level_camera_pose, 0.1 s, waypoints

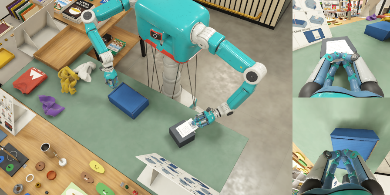R -334 1364 1040, 4 95 -31, 100 -2 6, 1, tips 0 -7 123, 7 0 124, 0 7 123, -7 0 124. L 169 1411 765, -93 25 -28, -38 -68 63, 0, tips 0 6 123, 6 0 123, 0 -7 122, -6 0 123. Base. Camera 1501, -7 82 57, 100 8 0
R417841510504595469600498506001t500500500i500500500m500500500r500500500 L542853441407525472462432563000t500500500i500500500m500500500r500500500 B500500500

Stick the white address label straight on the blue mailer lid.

R416841510504595469600498506000t500504498i494500496m500494497r506500497 L544847443408526472461433563000t500488492i482500488m500518488r519500487 B501500500
